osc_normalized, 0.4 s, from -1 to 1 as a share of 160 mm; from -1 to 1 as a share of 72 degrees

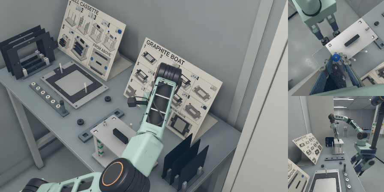R 419 -8 218, -27 8 -96, 26 97 0, 29. Base. Camera -15 -565 1135, 44 56 -70, 79 -61 1

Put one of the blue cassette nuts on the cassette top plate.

[-0.067, 0.011, -0.043, -0.004, 0.002, 0.044, 0.99, 0.000, 0.000, 0.000]
